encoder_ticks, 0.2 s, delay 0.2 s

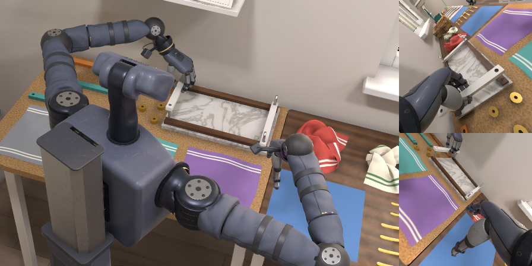R joints 93 83 -80 133 -86 63 -170, 405 -245 932, 0 0 -100, 74 67 0, 96, tips 15 -12 123, 21 106 124, 4 106 125, -13 107 122, -28 104 102. L joints 88 59 -86 94 112 -63 -40, 544 230 880, 1 0 -100, -33 94 0, 16, tips 15 -31 124, 20 -63 125, 4 -62 125, -13 -61 121, -28 -59 110. Torso joints 564. Base. Camera -675 -733 2144, 59 42 -69, 63 -77 8
3111,2991,1141,3561,1066,2767,114,96,15,-12,123,21,106,124,4,106,125,-13,107,122,-28,104,102,3054,2717,1071,3122,3320,1334,1594,16,15,-31,124,20,-63,125,4,-62,125,-13,-61,121,-28,-59,110,564,0,0,2048

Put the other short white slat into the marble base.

3114,2990,1144,3560,1070,2771,115,96,15,-12,123,21,106,124,4,106,125,-13,107,122,-28,104,102,3068,2717,1044,3122,3329,1348,1587,1,16,-59,113,20,-46,118,4,-54,122,-12,-58,120,-28,-59,110,561,0,0,2048
